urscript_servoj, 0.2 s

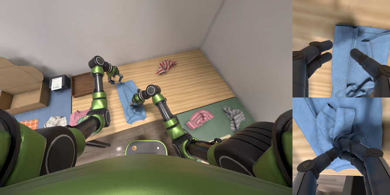R joints -26 3 100 52 -82 115, 412 82 51, -9 26 -96, 8 -96 -27, 0, tips 0 -6 145, 12 4 147, -12 5 147. L joints 10 23 83 39 -96 108, 620 242 89, 0 0 -100, 34 -94 0, 30, tips 0 24 145, 12 -23 147, -12 -23 146. Torso joints 643. Base. Head 0 63. Camera 97 1 829, 45 0 -89, 0 -100 0
servoj([-0.4608, 0.0453, 1.7395, 0.9142, -1.4396, 2.0090]) # right
rq_move(255) # right
set_thumb([0.000, -0.006, 0.145]) # right
set_index([0.012, 0.004, 0.147]) # right
set_middle([-0.012, 0.005, 0.147]) # right
servoj([0.1682, 0.4018, 1.4521, 0.6890, -1.6725, 1.8883]) # left
rq_move(195) # left
set_thumb([0.000, 0.024, 0.145]) # left
set_index([0.012, -0.023, 0.147]) # left
set_middle([-0.012, -0.023, 0.146]) # left
set_torso([0.643])
set_base([0.000, 0.000, 0.0000])
set_head([0.0005, 1.0989])

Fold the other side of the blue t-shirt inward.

servoj([-0.4633, 0.0461, 1.7371, 0.9147, -1.4358, 2.0087]) # right
set_thumb([0.000, 0.024, 0.126]) # right
set_index([0.012, -0.020, 0.133]) # right
set_middle([-0.012, -0.020, 0.133]) # right
rq_move(194) # left
set_thumb([0.000, 0.024, 0.146]) # left
set_middle([-0.012, -0.023, 0.147]) # left
set_base([0.000, 0.000, -0.0004])
